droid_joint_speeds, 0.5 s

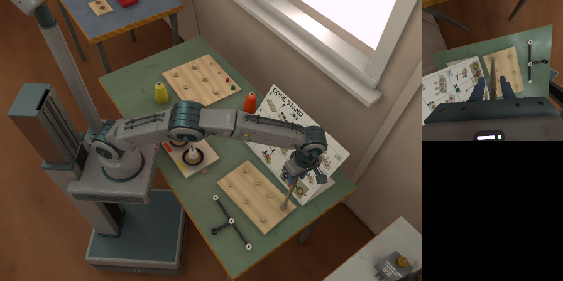R joints 19 47 21 60 -15 76 -120, 699 -94 266, 0 1 -100, -87 -49 -1, 34. Torso joints 497. Base. Camera 444 -636 1236, -4 58 -82, 100 6 0

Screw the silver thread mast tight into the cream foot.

[0.00, 0.00, 0.00, -0.01, 0.00, 0.00, 0.00, 1.00, 0.000, 0.000, 0.000, 0.000]
